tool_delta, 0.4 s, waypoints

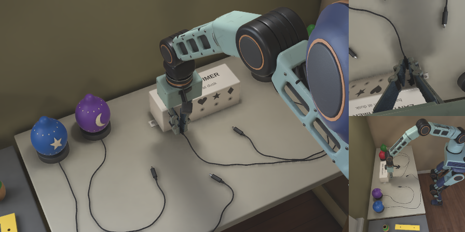R -22 1085 948, -2 100 6, -89 1 -45, 10. Base. Camera 1133, -2 74 67, 100 3 0

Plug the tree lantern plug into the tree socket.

R497500501500500501490 B500500500
